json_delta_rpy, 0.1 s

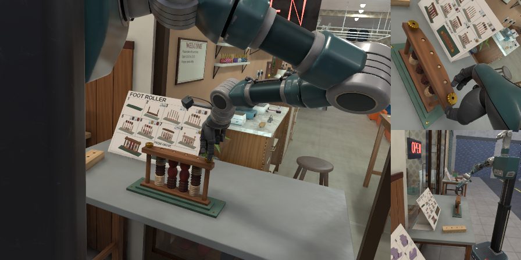R 382 -280 188, -3 -1 -100, 99 12 -3, 41, tips 15 19 124, 24 75 126, 6 76 126, -10 40 66, -21 39 59. Base. Camera -457 -191 504, 96 -5 -28, -3 -100 9

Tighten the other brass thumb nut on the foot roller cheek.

{"arm": {"position": {"x": 0.4, "y": -0.1, "z": -0.3}, "rotation": {"roll": -0.1, "pitch": 0.1, "yaw": 6.3}}}
